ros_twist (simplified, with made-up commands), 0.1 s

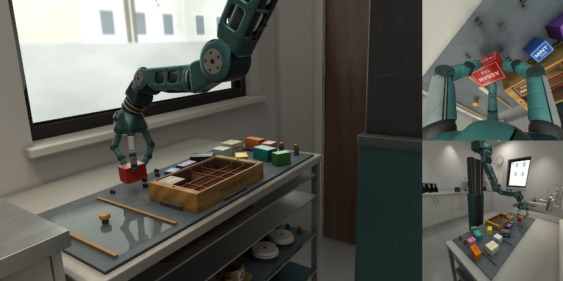R 585 19 93, 0 0 -100, -94 -33 0, 46, tips 0 -34 152, 24 14 151, -28 16 152. Base. Camera -240 656 381, 63 -75 -22, -77 -63 -6

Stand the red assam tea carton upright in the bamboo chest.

twist: {linear: {x: -0.156, y: -0.146, z: 0.069}, angular: {x: -0.01, y: -0.01, z: 0.09}}
gripper: {position: 0.031}
thumb: {thumb_x: 0.000, thumb_y: 0.000, thumb_z: 0.000}
index: {index_x: 0.016, index_y: 0.006, index_z: 0.004}
middle: {middle_x: -0.004, middle_y: -0.009, middle_z: 0.001}
cmd_vel: {linear: {x: 0.000, y: 0.000}, angular: {z: 0.00}}
